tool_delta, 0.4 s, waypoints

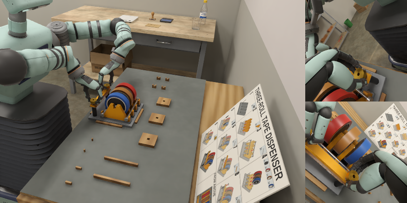R -213 520 803, -1 100 2, 97 2 -26, 20, tips 12 23 104, 21 54 105, 6 56 105. L -179 520 930, 0 100 1, 70 -1 72, 20, tips 14 -23 104, 20 -56 105, 5 -55 105. Base. Camera 621, 3 54 84, 100 -5 0

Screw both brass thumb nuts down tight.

R499499499499498563485t502514496i499493498m499493497 L501499499500500563485t500487496i499506498m500506498 B500500500
